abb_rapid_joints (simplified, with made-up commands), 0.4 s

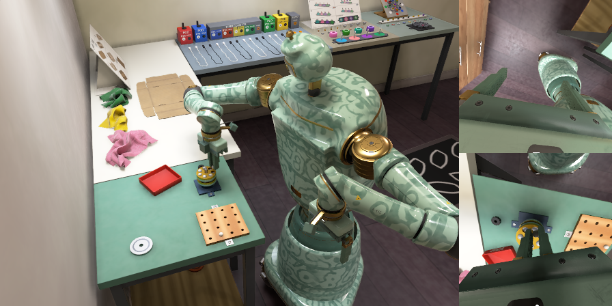R joints 86 49 -66 134 138 -133 -60, 391 -188 97, 0 0 -100, -19 98 0, 13. L joints 87 84 -58 144 152 -128 107, 313 320 136, -9 0 -100, 0 -100 0, 110. Torso joints 212. Base. Camera 843 780 924, -38 -71 -59, -87 50 -4
T_ROB_R: MoveAbsJ [86.2,48.9,-66.4,133.8,137.7,-133.2,-59.8], v10, fine, tool0;
T_ROB_R: g_MoveTo 13.0;
T_ROB_L: MoveAbsJ [87.0,84.5,-58.1,143.8,151.5,-128.4,106.9], v10, fine, tool0;
T_ROB_L: g_MoveTo 110.0;
Set_torso [211.8];
Set_base [0.0,0.0,0.0];

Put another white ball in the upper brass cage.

T_ROB_R: MoveAbsJ [82.6,49.0,-65.8,133.1,133.8,-132.8,-61.9], v50, fine, tool0;
T_ROB_R: g_MoveTo 11.0;
